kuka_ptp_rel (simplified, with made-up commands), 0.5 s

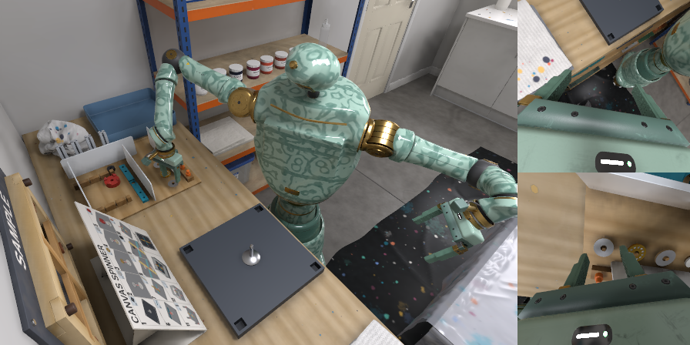R joints 37 109 -58 129 105 -68 50, 282 -464 64, -1 0 -100, -10 -100 0, 56. L joints -24 80 59 110 162 -121 -10, 360 411 274, 15 -54 -83, -96 -27 1, 110. Torso joints 292. Base. Camera 977 171 934, -68 -26 -68, -39 92 4

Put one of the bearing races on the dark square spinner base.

R: PTP_REL {A1 -1.99, A2 -3.48, A3 -2.75, A4 -1.71, A5 -6.16, A6 3.27, A7 1.75}
L: PTP_REL {A1 0.00, A2 -0.04, A3 0.03, A4 0.00, A5 0.03, A6 -0.06, A7 0.01}
